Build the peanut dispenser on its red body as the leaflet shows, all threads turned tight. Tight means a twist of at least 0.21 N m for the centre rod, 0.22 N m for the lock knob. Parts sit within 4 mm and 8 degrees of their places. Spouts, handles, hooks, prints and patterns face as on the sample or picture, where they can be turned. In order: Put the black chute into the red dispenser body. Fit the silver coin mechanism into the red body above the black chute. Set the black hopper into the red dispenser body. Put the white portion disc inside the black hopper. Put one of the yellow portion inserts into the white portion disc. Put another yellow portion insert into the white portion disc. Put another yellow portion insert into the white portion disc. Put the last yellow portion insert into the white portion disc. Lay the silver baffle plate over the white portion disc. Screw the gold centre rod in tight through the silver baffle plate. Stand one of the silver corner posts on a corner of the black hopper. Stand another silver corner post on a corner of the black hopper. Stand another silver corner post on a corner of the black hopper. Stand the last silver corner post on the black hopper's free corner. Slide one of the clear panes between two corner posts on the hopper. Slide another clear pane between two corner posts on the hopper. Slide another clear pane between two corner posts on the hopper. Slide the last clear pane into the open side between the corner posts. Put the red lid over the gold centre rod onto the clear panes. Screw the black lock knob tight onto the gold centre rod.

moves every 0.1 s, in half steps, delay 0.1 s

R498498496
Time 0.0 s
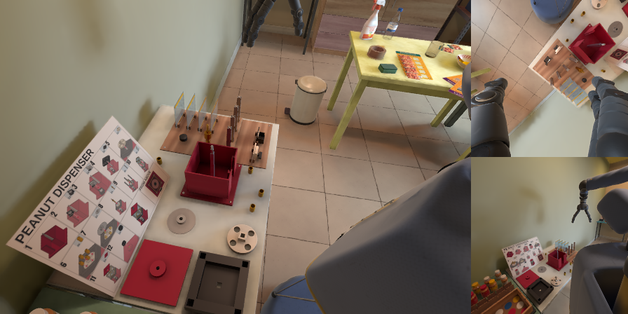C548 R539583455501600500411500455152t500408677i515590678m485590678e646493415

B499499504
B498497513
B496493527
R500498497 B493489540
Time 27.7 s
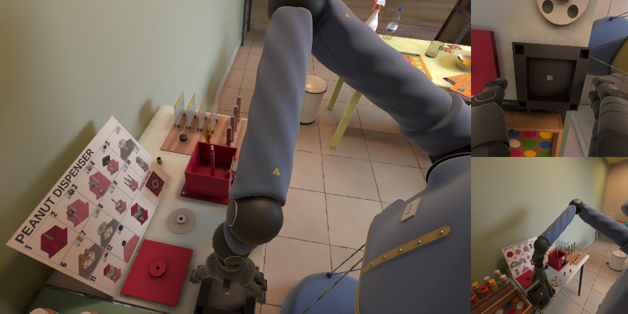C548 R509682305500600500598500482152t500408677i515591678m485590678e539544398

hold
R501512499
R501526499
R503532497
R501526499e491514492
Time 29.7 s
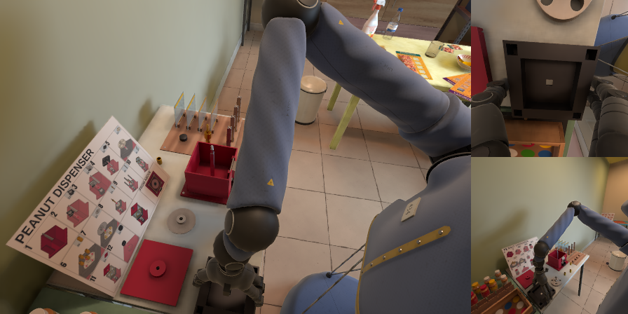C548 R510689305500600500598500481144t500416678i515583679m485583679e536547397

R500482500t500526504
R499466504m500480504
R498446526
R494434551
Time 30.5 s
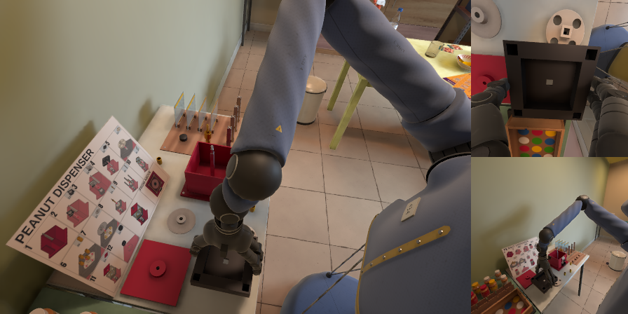C548 R507669322500600499598500481144t500416677i515583679m485583679e547537411

R488434581e558464558
R486438587e558470558
R484444589e555476555
R484448591e555478553
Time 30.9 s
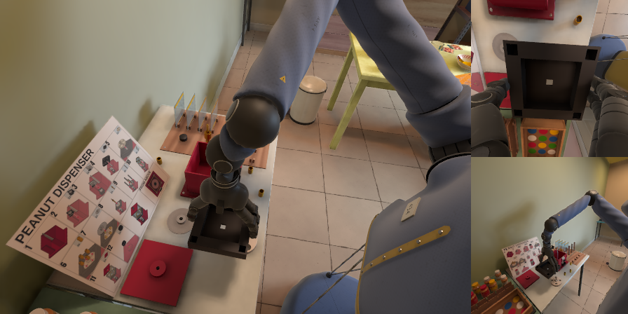C548 R504655343500600499598500481144t500416677i515583679m485583679e564527427

R485452594e555482550
R485456594e552484547
R485456597e550486543
R485456597e549486539
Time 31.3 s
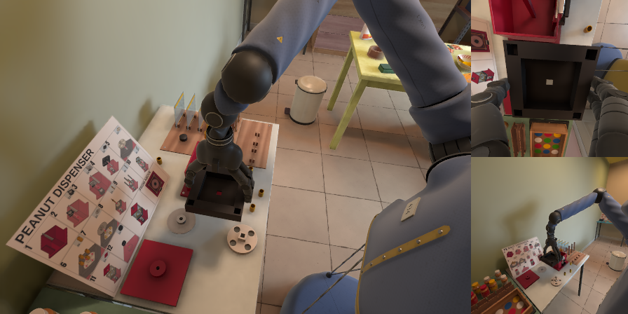C548 R501647361500600499598499481144t500416677i515583679m485583679e573524436

R485458594e547488535
R483458596e545488530
R486460596e542490528
R485466597503502500500e537494525
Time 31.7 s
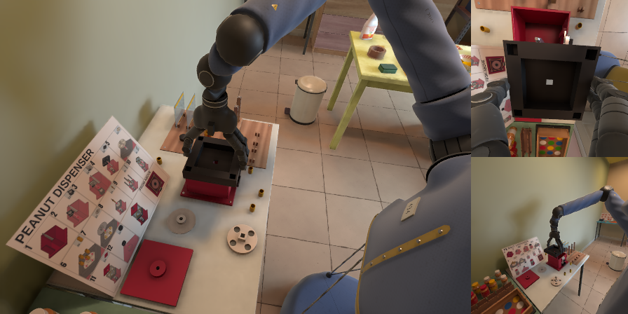C548 R497638383501600499598499481144t500416677i515583679m485583679e584521444

R486478587e526500521
R489492571e517506520
R492512544e504512517
R495526520e492516512
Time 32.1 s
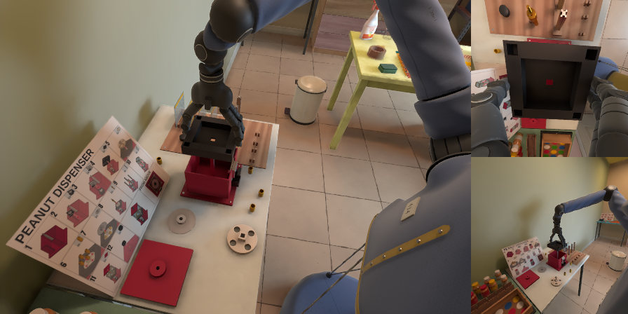C548 R494635401501600499598499481144t500416677i515583679m485583679e591521449

R499534504e486520509
R500534497e486520512
R501530496e488520510
R503522497e490516508
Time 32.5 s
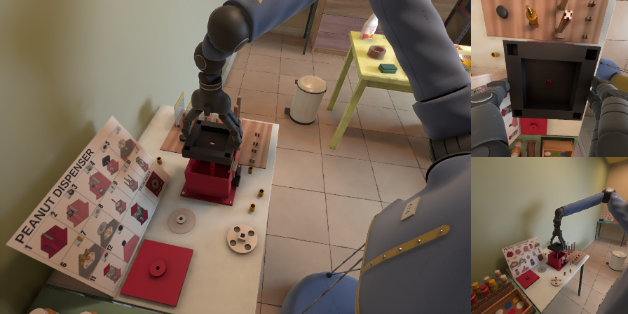C548 R494643403501600500598499480144t500416677i515583679m485583679e589524451

R503512497e495510506
R501500496e497504503
Re497504503
hold
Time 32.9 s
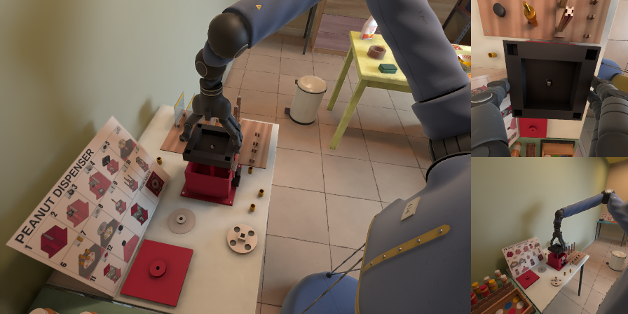C548 R494646402501600500598499480144t500416677i515583679m485583679e588526452

hold
R500500497
R500504497
R500506497
R500506497
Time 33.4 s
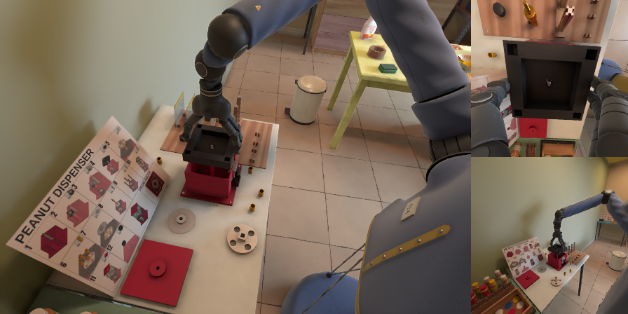C548 R494647402501600500598499480144t500416677i515583679m485583679e587527452

R500508497
R501508496
R501506496
R500506497
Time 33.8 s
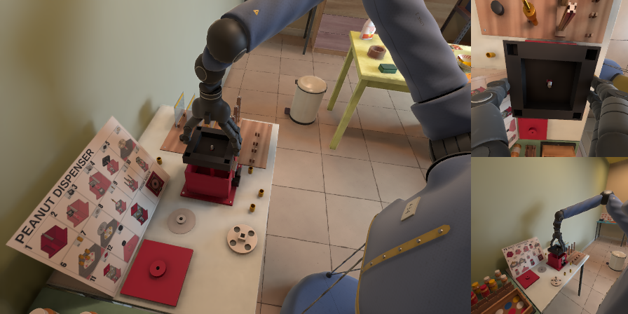C548 R494650402501600500598499480144t500416677i515583679m485583679e586528453

R500506497
R500508497
R500506497
R501506499
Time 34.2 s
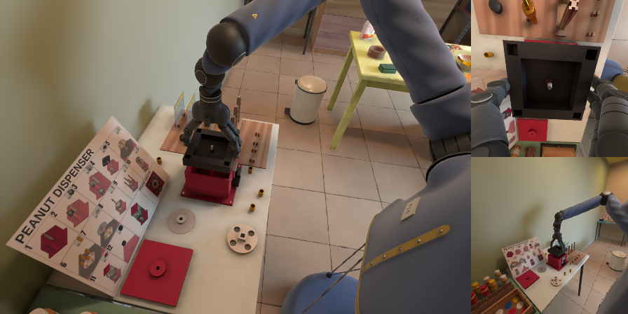C548 R494652402501600500598499481144t500416677i515583679m485583679e585529453

R503506497
R503508497e496506502
R500508497e496506502
R500508497e494508503
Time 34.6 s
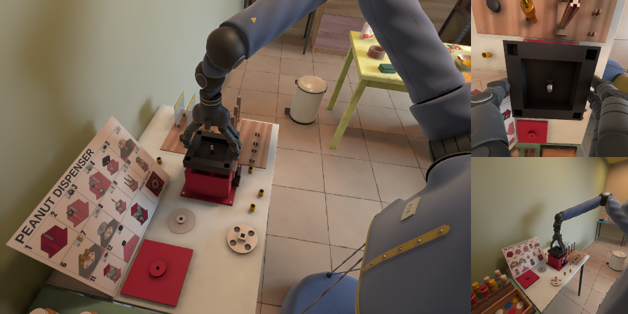C548 R494654402501600500598499480144t500416677i515583679m485583679e585530454

R500508497e495510506
R503506497e496510504
R503506497e496508504
R500506497e496508504
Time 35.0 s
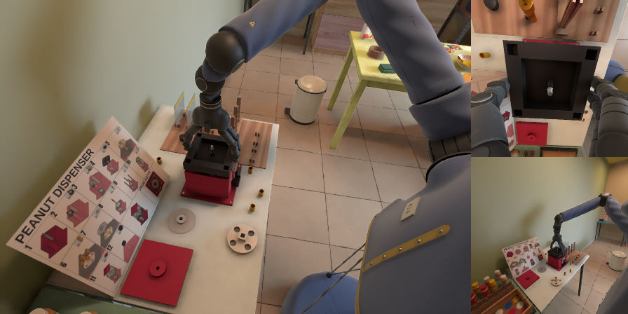C548 R494657402501600500598499480144t500416677i515583679m485583679e584531454

R500508497e494508503
R501508499
R503504497
R501502496
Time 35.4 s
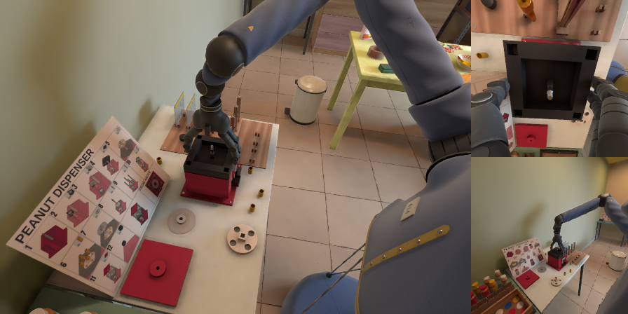C548 R494659402501600500598499480144t500416677i515583679m485583679e583533454

R500500497
hold
hold
R501498499500502500500t500519504i500484503m500485503
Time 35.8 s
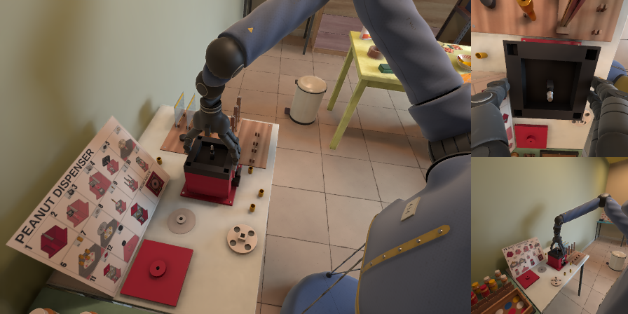C548 R494660402501600500598500480144t500416677i515583679m485583679e583533454

R503498497500504500500t500506502i500495502m500495502
Rt500499500i500501500m500501500
R500492497t500498500i500502500m500502500
R500478497t500497500i500503500m500503500
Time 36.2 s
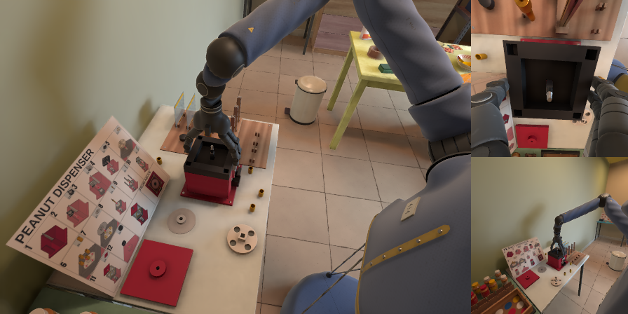C548 R494660402500600500598500479148t500414677i515585678m485585679e583533455

R500464497500498500500t500497500i500504500m500503500
R503460497t500495500i500504500m500504500
R503468497500498500500
R500482497
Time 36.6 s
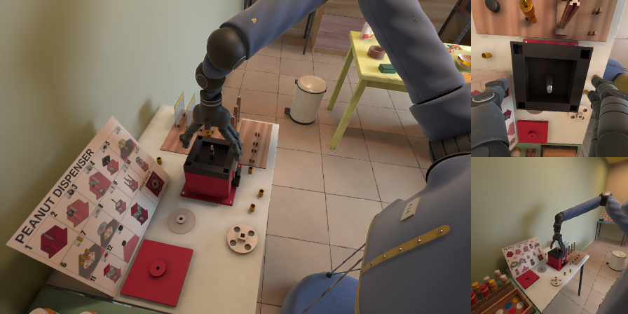C548 R494654402500600500598500480152t500409677i515590678m485589678e585531454

hold
hold
hold
R500490500t500504500i500496500m500496500
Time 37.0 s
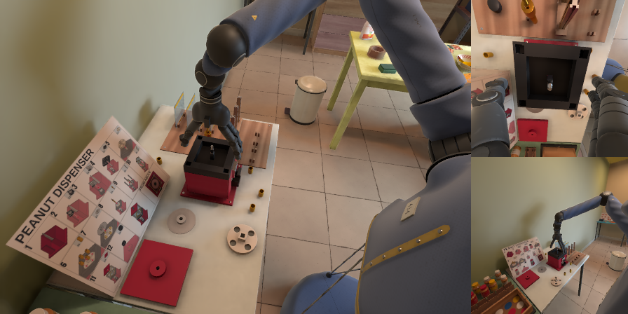C548 R494653402501600500598499480152t500408677i515590678m485590678e585530454

R500482500t500512500i500488500m500488500
R505476488
R512472475t500510499i500490499m500490499e505484488
R519474458500502500500t500507499i500490499m500490499e502482486
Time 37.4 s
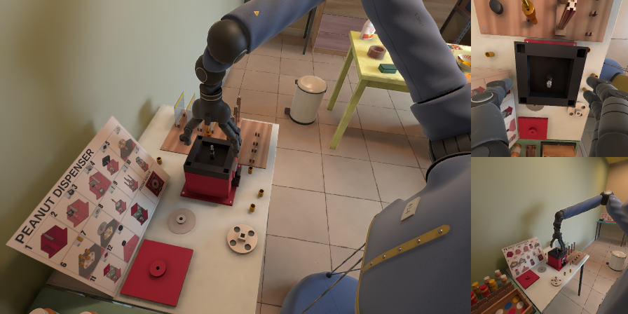C548 R494649401500600500598499480137t500419677i515579679m485579679e586529453

R524482444t500506500i500489500m500489500
R525492439500502500500t500506500i500488500m500488500
R527496441500502500500t500507500i500488500m500488500
R527498441500502500500t500507500i500488500m500488500
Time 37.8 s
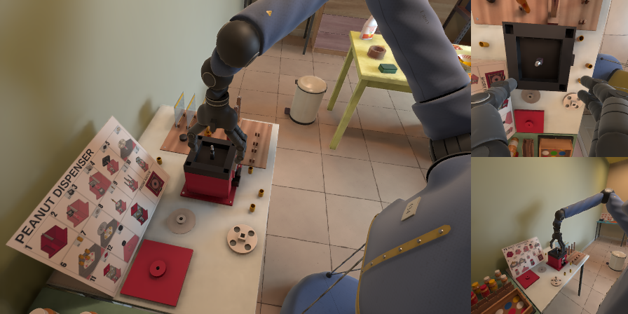C548 R499646390500600500598500479116t500427677i515566678m485566678e586525450

R528498439t500508500i500488500m500488500
R527498438t500508500i500488500m500488500e489496485
R527500438500502500500t500509500i500488500m500488500e488496484
R527502441t500509500i500488500m500488500e485500487
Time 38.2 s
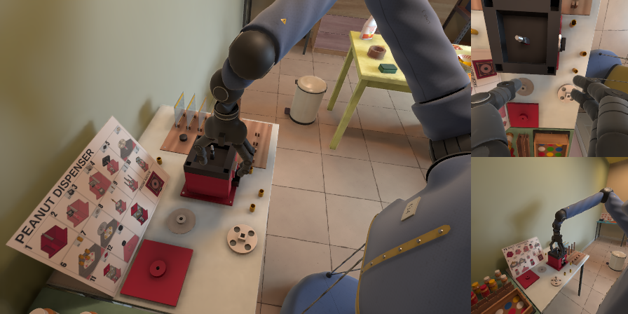C548 R506647376500600501597500477090t500438677i515550678m485550678e584523446

R527508441499502499500t500510500i500488500m500488500e481504488
R526516442t500510500i500488500m500488500
R524522444t500509500i500490500m500490500
R523528448500502500500t500511500i500495500m500495500
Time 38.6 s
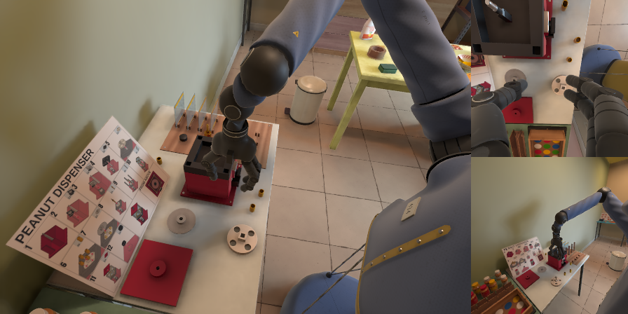C548 R510649365500600500597500476067t500448677i515538678m485538678e580523443

R522534452t500512500i500496500m500496500
R519540455t500512500i500498500m500498500
R519544458t500502499i500497499m500497499e467524489
R518550462499502499500t500508498i500492499m500492499e465526487
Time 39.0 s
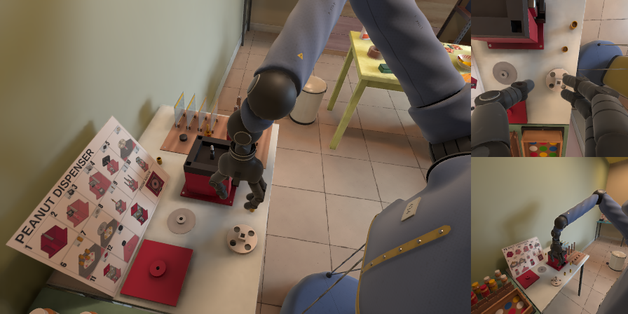C548 R515659355500600501597500476049t500461677i515533678m485533678e571528438

R515552465t500503499i500499500m500498500
R514552467500502500500t500510498i500495499m500495499
R513550468t500501501i500504501m500504501
R513544471
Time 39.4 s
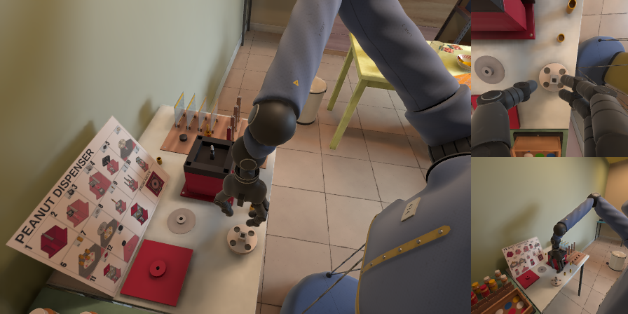C548 R518669349500600501597500474039t500467675i515529677m485529677e565532435

R512540475
R508534483499502501500i500502500m500502500e478520494
R505530488e484518496
R504526493
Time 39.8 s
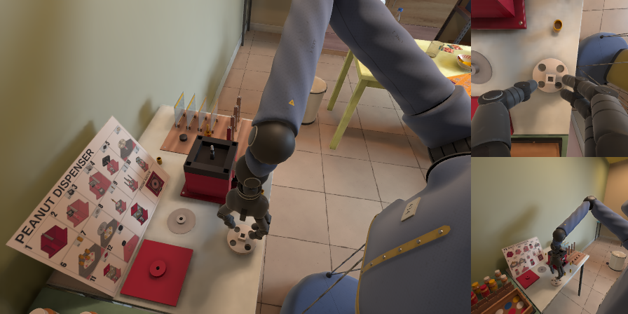C548 R520678344500600500596500473044t500465677i515533678m485533678e558538433

R503524497
R501516499
R501510499
R500504497
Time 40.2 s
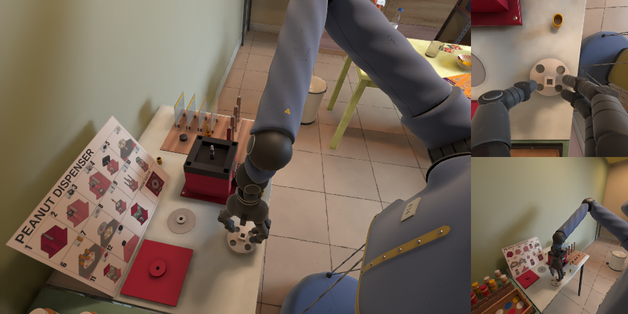C548 R520683344500600500596500473045t500465677i515533678m485533678e556541432

hold
hold
hold
R501510499t500505500i500495500m500495500
R501522499
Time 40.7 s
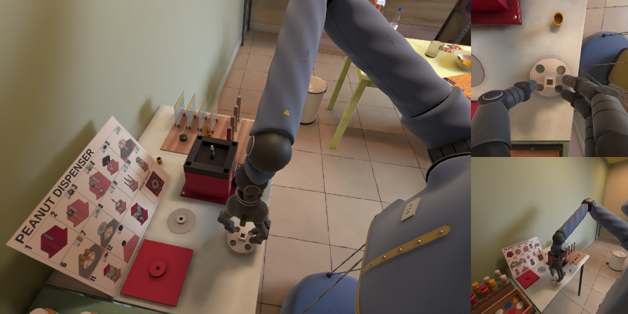C548 R520683344500600500596500473045t500465677i515533678m485533678e555542432

R500526497t500505500i500495500m500495500
R500522497t500505500i500495500m500495500
R503512497t500505500i500495500m500495500
Rt500505500i500495500m500495500
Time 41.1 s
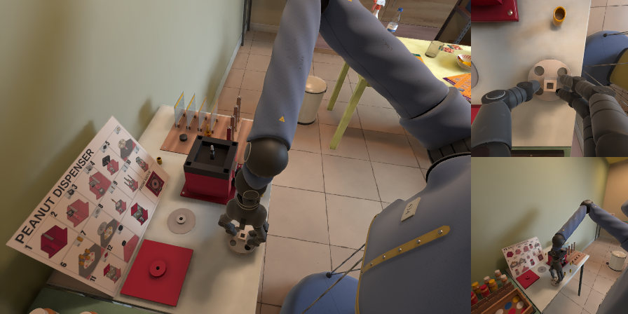C548 R520688344500600500596500473034t500471677i515528678m485527678e553546432

Rt500505500i500495500m500495500
Rt500505500i500495500m500495500
Rt500505500i500495500m500495500
Rt500501500i500499500m500495500
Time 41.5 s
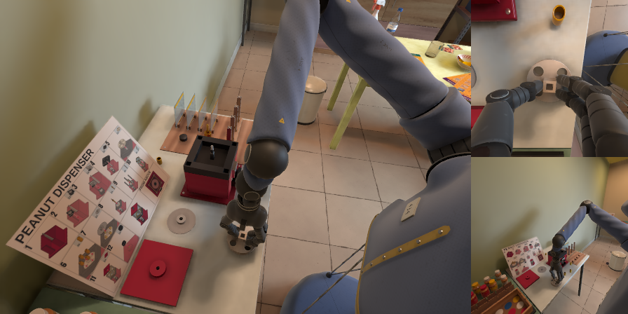C548 R520689344500600500596500473022t500477677i515522678m485522678e552546432

Rt500502499i500498499m500498499
Rt500506497i500496498m500496498
Rt500510496i500493497m500495497
Ri500494498m500494498
R501496499
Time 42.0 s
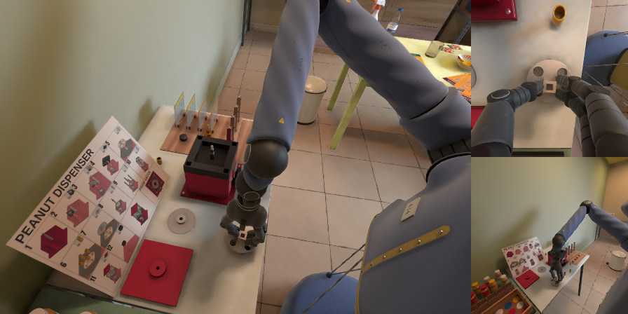C548 R520689344500600500596500473019t500479676i515520678m485520678e552546432

R501480499
R499462501e519474503
R491438516500498500500e536460514
R485420532e552454529
